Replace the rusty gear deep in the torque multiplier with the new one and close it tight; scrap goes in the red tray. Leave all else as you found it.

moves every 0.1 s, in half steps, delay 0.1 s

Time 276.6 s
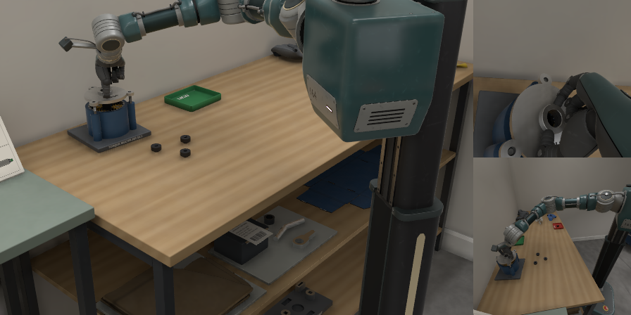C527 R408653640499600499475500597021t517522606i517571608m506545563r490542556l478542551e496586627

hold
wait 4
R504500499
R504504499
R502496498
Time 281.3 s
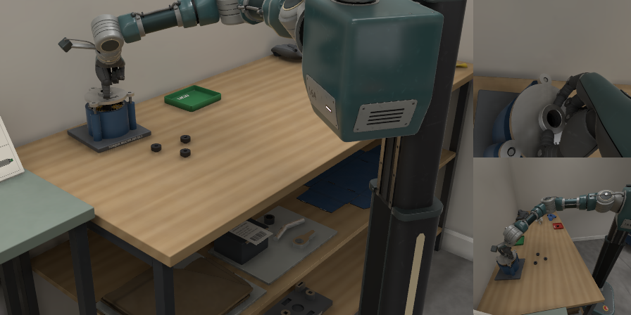C527 R408654641500600499476501597021t517522607i518571608m506545563r490542556l478542551e496587627

R502504498
R504504499
R502506498
R502506498
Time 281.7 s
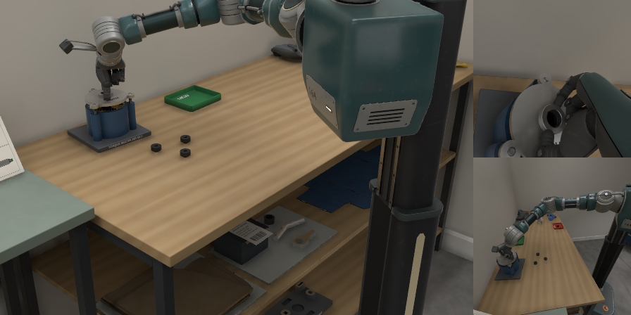C527 R408655641499600499476501597021t517522607i518571608m506545563r490542556l478542551e496587627

R502506498
R502506498
R502506498
R504504499
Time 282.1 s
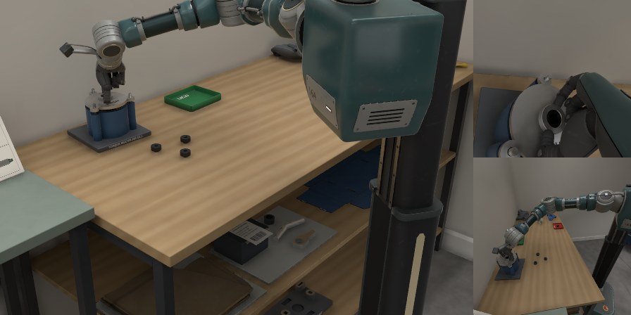C527 R408657640499600499476501597021t517522607i518571608m506545563r490542556l478542551e496588627

R504504499
R502506498
R503506496
R503506496
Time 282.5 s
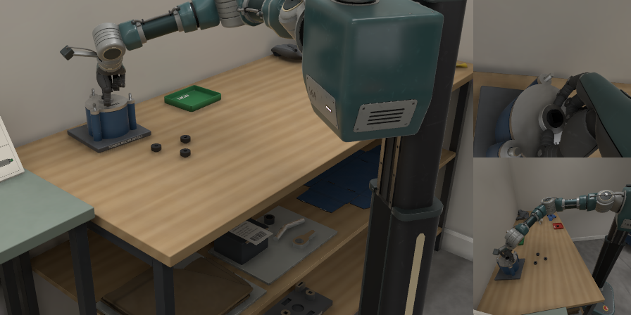C527 R408659641499600499476501597021t517522607i518571608m506545563r490542556l478542551e495588627

R502496498
hold
hold
hold
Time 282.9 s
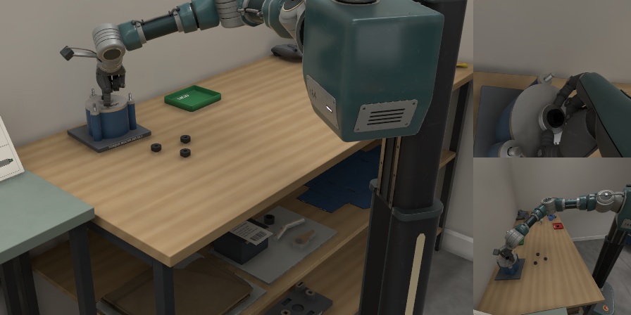C527 R408659640499600499476501597021t517522607i517571608m506545563r490542556l478542551e495588626

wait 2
R504498499t501508497i501492497
Rt500500499i500499500
Rt500499500i500501500
Rt500498500i500502500
Rt499497500i500502500
Ri500503500
Rt499494502i499507501m500499504r500500503l501498502
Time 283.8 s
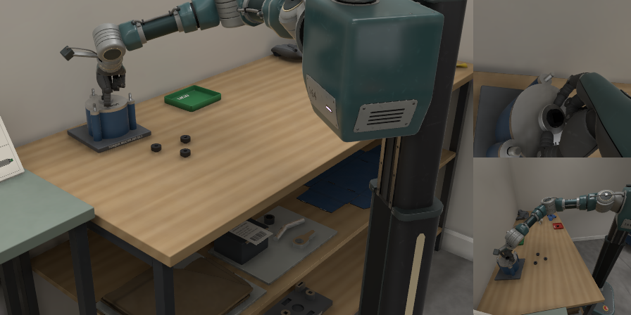C527 R408659640499600499476501597024t517520607i517573608m506545563r490542556l478542551e495588627

Rt499496501i498508500m500499506r500499504l500499503
Ri498507500m500500506r500498507l501498506
Rt499500500m500500506
R502488498i499502500m500500506r500500504l500500503
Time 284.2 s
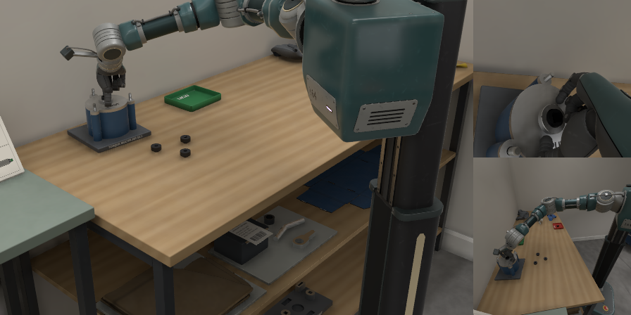C527 R408659640499600499476501597032t516515608i516580608m506544568r490541560l478540555e495588627

R502470498r500500502l500500502
R502452498i500498501r500500502
R505440497i500497500
R504448499r500500501l501500501
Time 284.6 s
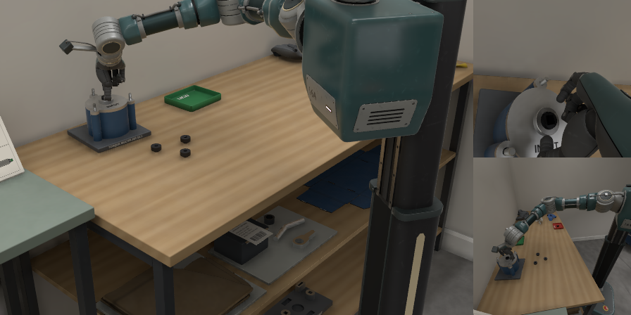C527 R408654640499600499475501597033t515515608i515582608m506544574r490540565l478539558e496587627

R502472498
Ri500499500
hold
hold
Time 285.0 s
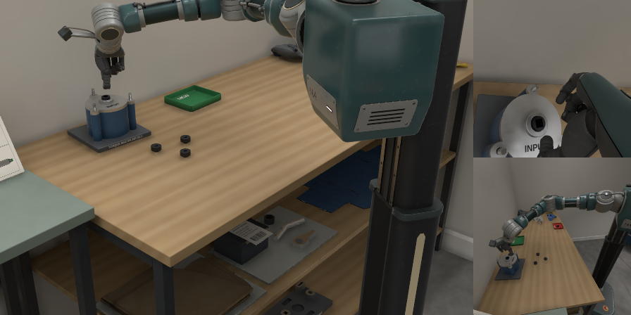C527 R408647640499600499476501597031t515515608i516579608m506544574r490540566l479539559e497585628

Rt501499501i500501502
Rt502496507i499507509
Rt502487514i499516515
Rt500478514i500521513
Rt500478508
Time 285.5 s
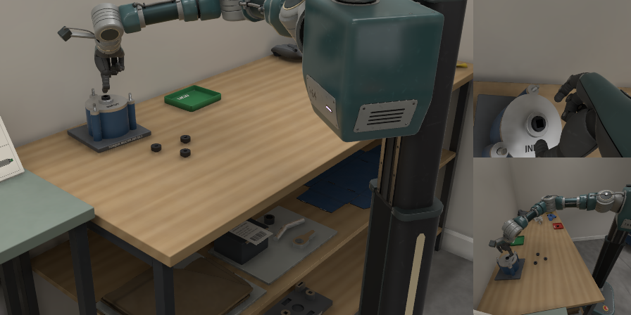C527 R408647640499600499476501597046t518506619i514592621m506544574r490540566l479539559e497585628

Rt499487501i501509500
Rt498494499
hold
hold
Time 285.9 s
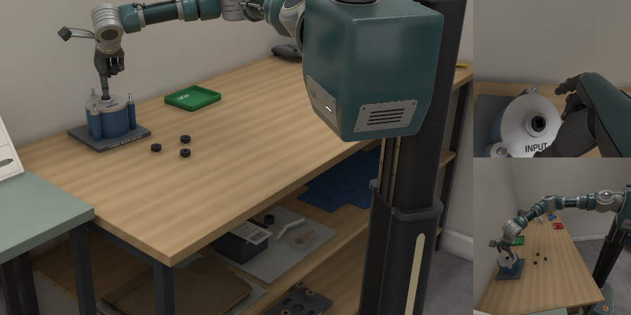C527 R408647640499600499476501597071t516488623i515605624m506544574r490540566l479539559e497585628

R511484493500498500500t500510501i500489502
R520472487500494500500t500512501i500483502
R540476475502490500500t500512501i500483502
R560490462502488500500t500512500i500487500
